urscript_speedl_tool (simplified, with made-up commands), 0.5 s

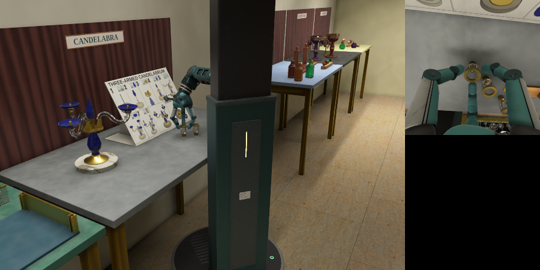R -99 531 1574, 0 100 0, 84 0 55, 40, tips 0 -27 153, 25 15 152, -24 14 153. Base. Camera 587, -1 35 94, 100 2 0

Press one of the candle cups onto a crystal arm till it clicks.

speedl(in_tool([-0.001, 0.000, 0.030, 0.00, 0.00, 0.00]), a=5)
rq_move(231)
set_thumb([0.000, 0.007, 0.000])
set_index([-0.013, -0.007, 0.000])
set_middle([0.017, -0.010, 0.000])
set_base([0.000, 0.000, 0.000])
